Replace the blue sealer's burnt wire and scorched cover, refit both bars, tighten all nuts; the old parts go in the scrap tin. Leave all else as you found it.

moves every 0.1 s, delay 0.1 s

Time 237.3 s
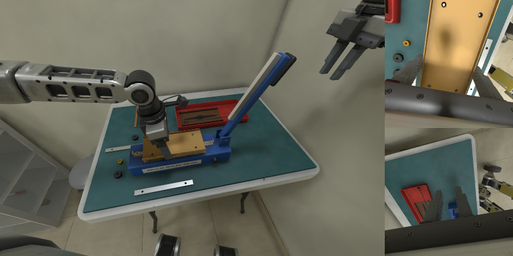C547 R587549342500600500520500402024e604505272 L478601323515599503519500402090e401533304 E509547

L501502501
L501503500
L500504500
L500505500
L500506500
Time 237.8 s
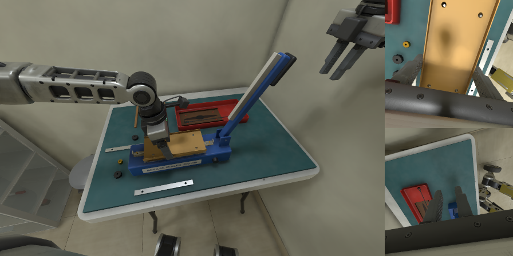C547 R587549342500600500520500402024e604505272 L478603324515599503519500402090e401534304 E509547

L500506500
L500506500501500500500
L500506500
L500506500
L500506500
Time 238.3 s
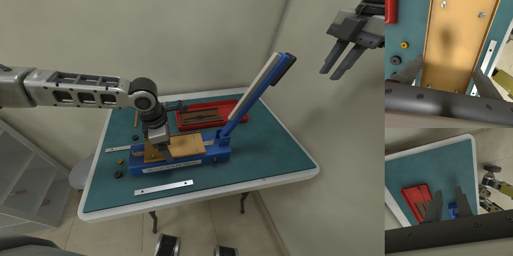C547 R587549342500600500520500402024e604505272 L478606324515599503519500402090e402536304 E509547

hold
hold
L500500500
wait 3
L500500500500500500513
hold
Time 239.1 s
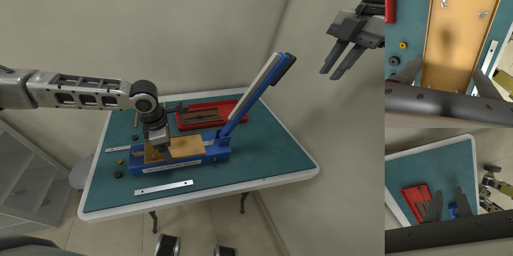C547 R587549342500600500520500402024e604505272 L478607324515599503519500402098e402536304 E509547

hold
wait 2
L500498500
L500495500
L500491500
L500488500
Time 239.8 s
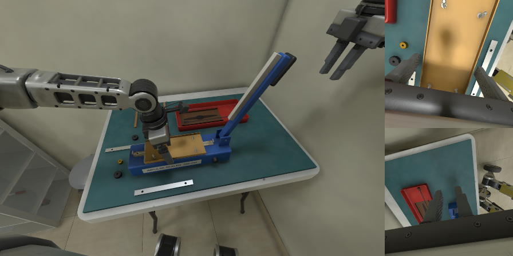C547 R587549342500600500520500402024e604505272 L478605324515599503519500402103e402535304 E509547

L500490500
hold
hold
hold
L490490504500500501460
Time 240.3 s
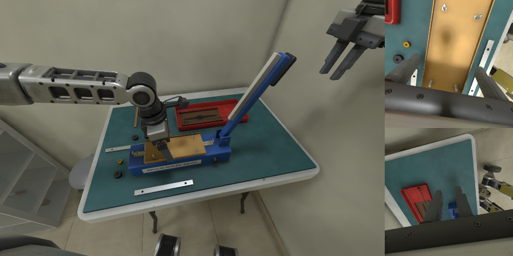C547 R587549342500600500520500402024e604505272 L478602324515599503519500402103e401534304 E509547

L477480508499501501460
L462483513499501501460
L451492517500501502463
L446499519500501503500
L446504519499501503500e479499477
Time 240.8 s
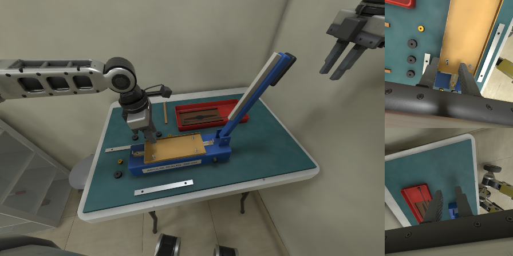C547 R587549342500600500520500402024e604505272 L460596330512599503518500402026e389532293 E509547

L448515516499500503500e483501480
L452524513500500503500
L463532508
L474534503500499501500
L484529499
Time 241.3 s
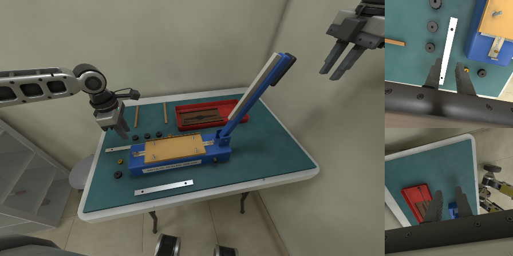C547 R587550342500600500520500402024e604505272 L436607337508600501517500401026e382536285 E509547

L491520498500499501500
L496511499
L499505500500499500500
hold
hold
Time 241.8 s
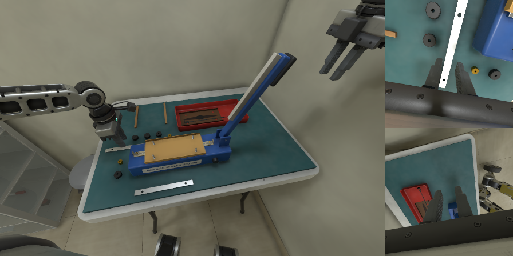C547 R587550342500600500520500402024e604505272 L432615336508600501519500402026e382537284 E509547

hold
L500509500
L500518499
L499520499
L499515500
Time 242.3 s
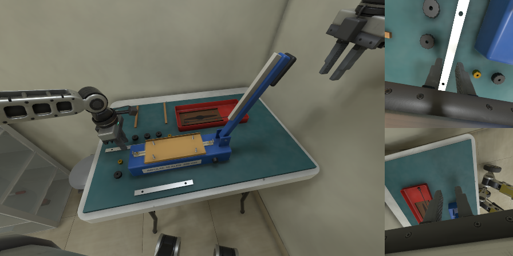C547 R587550342500600500520500402024e604505272 L432621336508600501519500402026e383539285 E509547

L500508500501500500500
hold
hold
hold
L500500501500500500486
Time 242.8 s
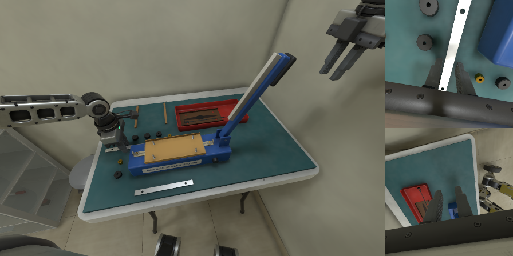C547 R587550342500600500520500402024e604505272 L432623336508600502519500402026e383540285 E509547

hold
hold
hold
L500497500
L500491500
L501481500
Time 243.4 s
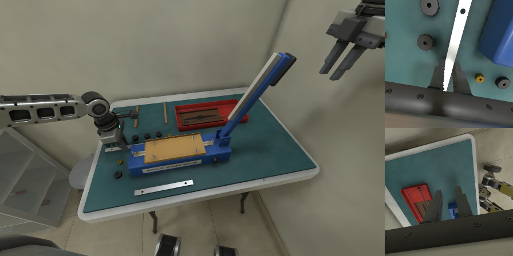C547 R587550342500600500520500402024e604505272 L432622336508600502519500402015e383539285 E509547

L503470500e496488496
L511462502
L525460504
L538464503
L545470500
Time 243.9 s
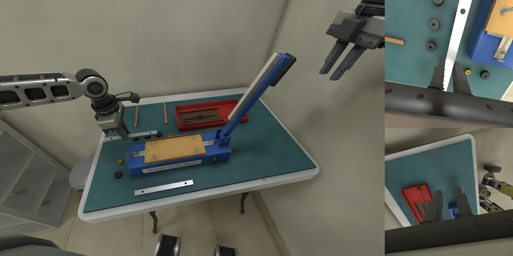C547 R587550342500600500520500402024e604505272 L439605337508600502519501402015e383535286 E509547

L550478494e523490525
L552485490
L552490488
L550492488
L541499490
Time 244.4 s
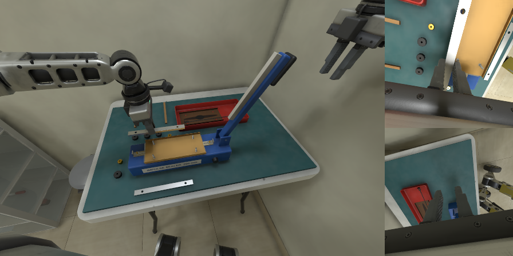C547 R587549342500600500520500402024e604504272 L469594332507600502519500402015e400530303 E509547

L529508493
L516512496
L506509498
L501505500
L500503500
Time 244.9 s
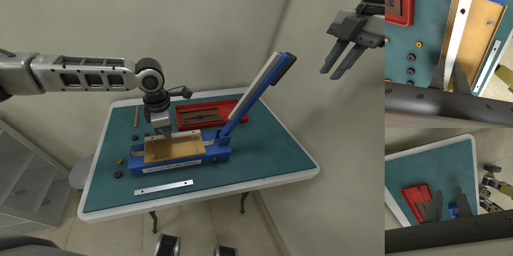C547 R587549342500600500520500402024e604504272 L478598330508600502519500402015e406532307 E509547

hold
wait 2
L499501500
L499502500e498497499
L499503500
L500504500
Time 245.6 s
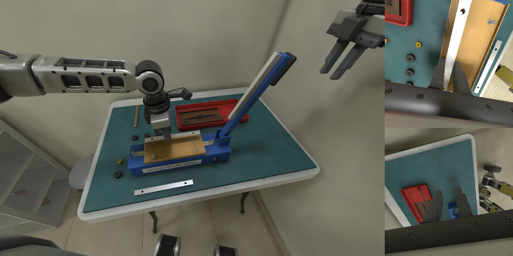C547 R587549342500600500520500402024e604504272 L477599330508600502519500402015e406532307 E509547

L500505500
L500505500
L500505501503500500500
L500506501507500501500
L500506500507500501500
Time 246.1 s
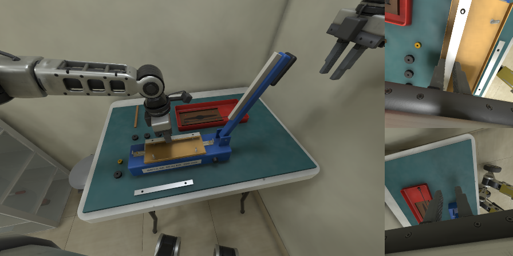C547 R587549342500600500520500402024e604504272 L477602331507600505519503402015e406533307 E509547

L500504500505500501500
L500502500
L500501500501500500500
L500501500
hold
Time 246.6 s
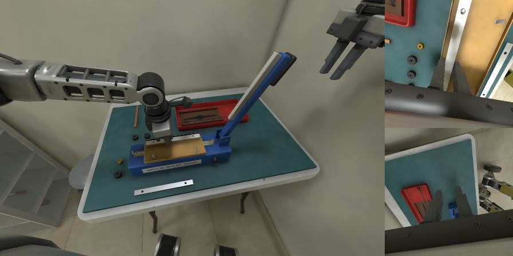C547 R587549342500600500520500402024e604504272 L477604330506599511519510402015e406534307 E509547

hold
hold
L500500500500500500511
hold
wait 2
L500496500
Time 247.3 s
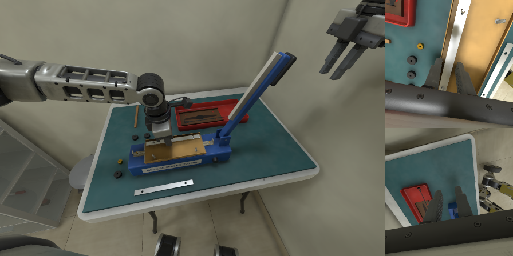C547 R587549342500600500520500402024e604504272 L477604330506599511519510402026e406534307 E509547

L500489500
L500482493
L500479482499500500500
L500484467497501500500
L500494453496501499500e492495495
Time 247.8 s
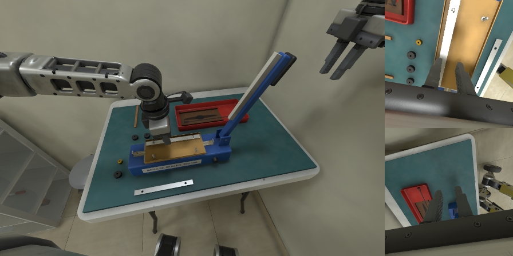C547 R587549342500600500520500402024e604504272 L477596323506599510518508402026e403530305 E509547

L499508446495501499500e493502496
L496520448495501499500e497510497
L493530458495500500500
L490535472
L489533483498499500500
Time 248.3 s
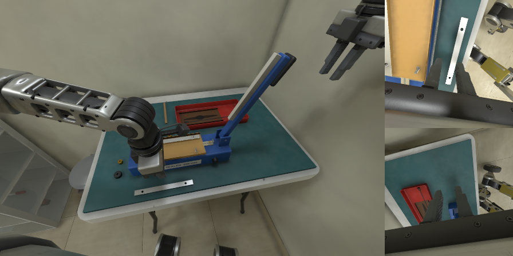C547 R587550342500600500520500402024e604505272 L475608299507600502518501402026e400537303 E509547

L491524489
L493515494
L496507497500499500500
hold
L500501500
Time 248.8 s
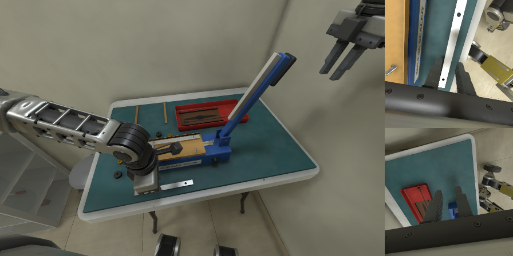C547 R587550342500600500520500402024e604505272 L472615295508600502519500402026e398541301 E509547

hold
hold
hold
L500509500
L500518501
L499519501
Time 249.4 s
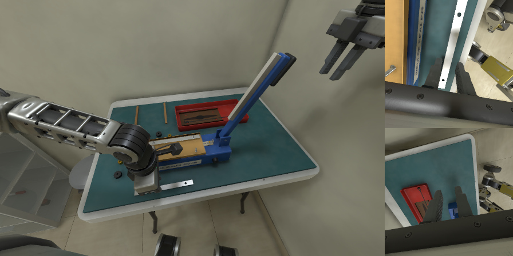C547 R587550342500600500520500402024e604505272 L472618295508600501519500402026e399543301 E509547

L500515500
L500508500
hold
hold
L500500500
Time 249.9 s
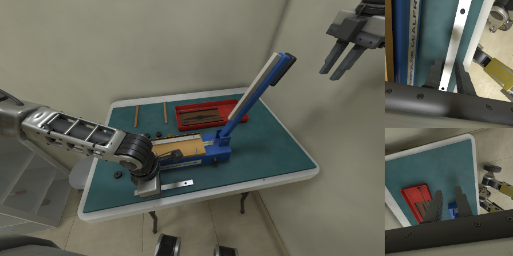C547 R587550342500600500520500402024e604505272 L471623296508600501519500402026e399545301 E509547

L500500500500500499486
hold
L500500500500500500500
hold
L500499500
L500494500
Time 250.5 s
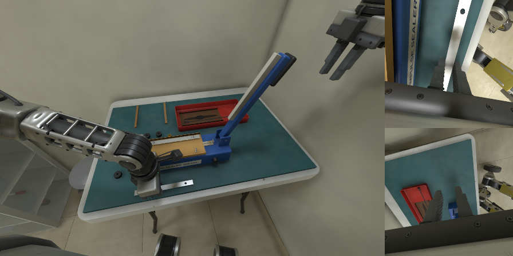C547 R587550342500600500520500402024e604505272 L471623296508600501519500402015e399545301 E509547

L501487501
L504475504
L507465507500501500500e503479505
L512457514e509474508
L516454521
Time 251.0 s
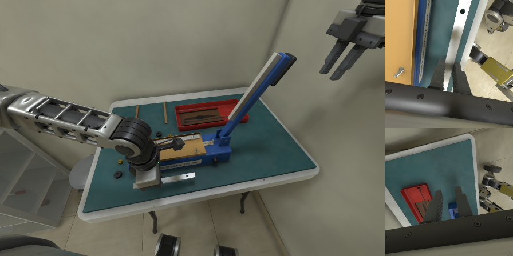C547 R587550342500600500520500402024e604505272 L474608299508600502519500402015e400537303 E509547

L515461530
L512473537
L508490534
L504503526
L502508513
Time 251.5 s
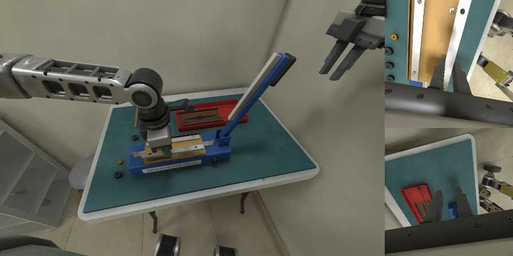C547 R587550342500600500520500402024e604505272 L480597316508600501518500402015e405531306 E509547

L500507504
R500500500 L500504500
L500502500
hold
hold
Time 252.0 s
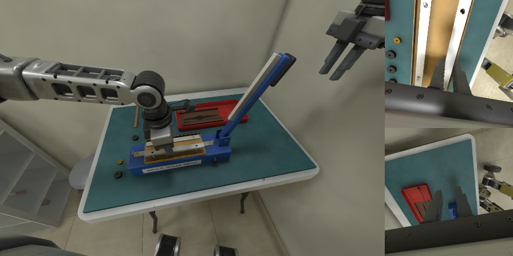C547 R587550342500600500519500402024e604505272 L480599317508600501519500402015e405533306 E509547

hold
L499501500
L499502500
L499503500
L500504500
L500505500
L500505500
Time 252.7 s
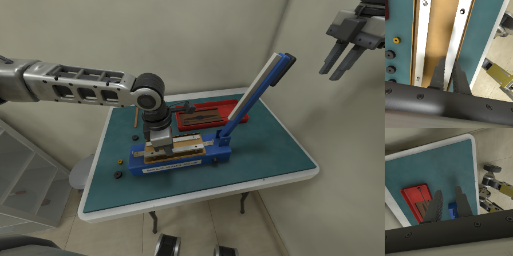C547 R587550342500600500520500402024e604505272 L480601317508600501518500402015e405534306 E509547

L500505500496500499500
L501506500493500499500
L500506500493500499500
L500504500495500499500
L500502500
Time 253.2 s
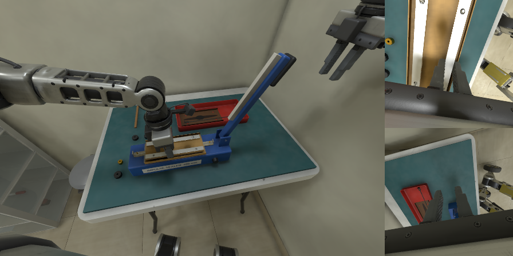C547 R587550342500600500520500402024e604505272 L480604317509599493518491402015e405536306 E509547

L500502500
hold
hold
hold
L500500500499500500510
L500500500499500500506
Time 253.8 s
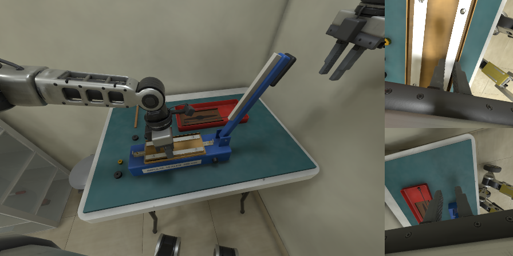C547 R587550342500600500520500402024e604505272 L480605317510599492519490402015e405536306 E509547

hold
hold
L500496500e499495500
L500488500e499491500
L500487500
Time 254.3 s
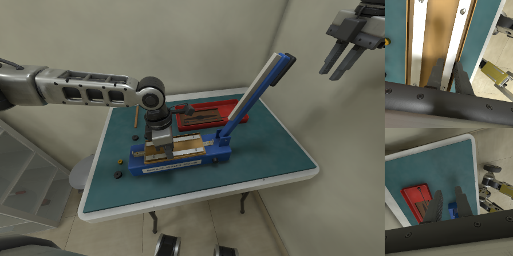C547 R587550342500600500519500402024e604505272 L480603317510599491519489402021e405534306 E509547

L500493500
hold
hold
L498490512502497499508
L496483526503495498500
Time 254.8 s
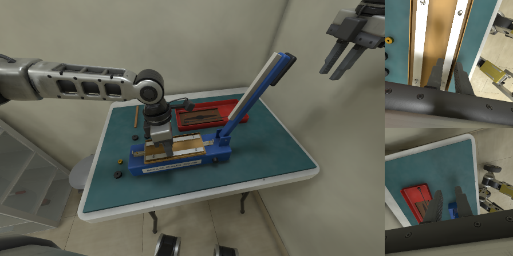C547 R587550342500600500520500402024e604505272 L480600317510599491519489402022e405533306 E509547

L493488542504492497500
L491500553506489496500
L490516553507488495500e499507499
L491528547507489496500
L494536534505491497500
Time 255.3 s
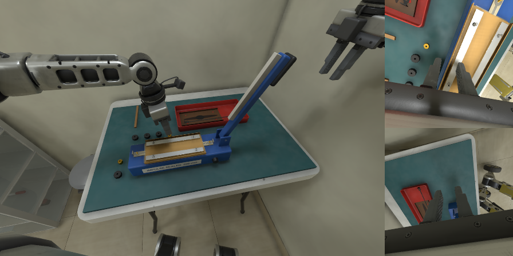C547 R587549342500600500520500402024e604504272 L475600341517598503536497407029e404535305 E509547

L496539521504493498500
L497533512502495499500
L499524506501497500500
L500513503501498500500
L500505501
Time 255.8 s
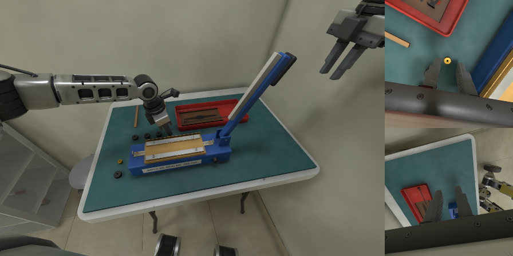C547 R587549342500600500520500402024e604504272 L474616350519598509545500411029e406542306 E509547

L500501501
hold
hold
hold
L500506499500500500496
L500512499
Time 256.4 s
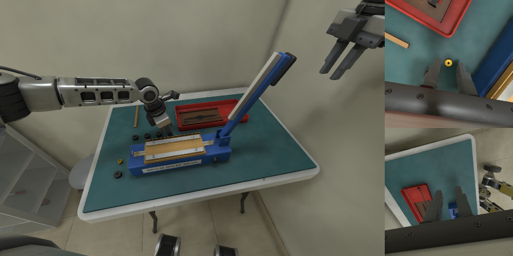C547 R587549342500600500520500402024e604504272 L474617351519598510546500411029e406543306 E509547

L499513500
L499510500
L500505500
hold
hold
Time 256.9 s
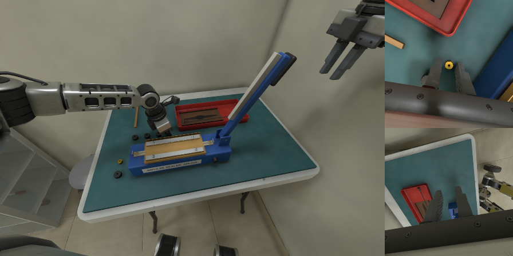C547 R587549342500600500520500402024e604504272 L474622351519598510546500411025e407545306 E509547

L500500500500500500475
hold
hold
hold
L500499500
L500494500e500494501
